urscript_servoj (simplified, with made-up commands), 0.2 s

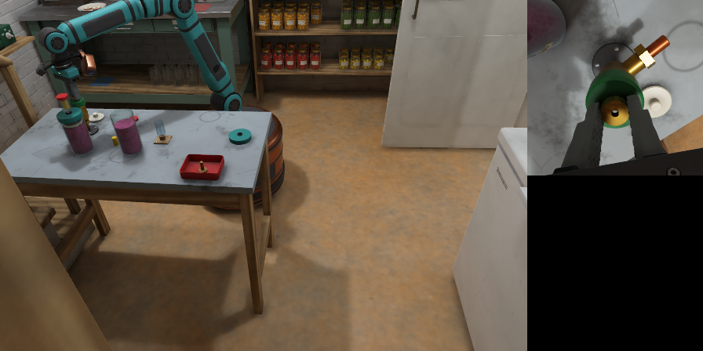R joints 42 14 81 0 84 168, 615 -493 971, 0 0 -100, -49 -87 0, 24. Base. Camera 2002 437 1674, -78 -10 -62, -9 99 -6
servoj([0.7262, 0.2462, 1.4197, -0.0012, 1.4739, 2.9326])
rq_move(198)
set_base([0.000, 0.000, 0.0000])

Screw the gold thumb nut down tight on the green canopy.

servoj([0.7269, 0.2465, 1.4204, 0.0025, 1.4716, 2.9343])
rq_move(212)
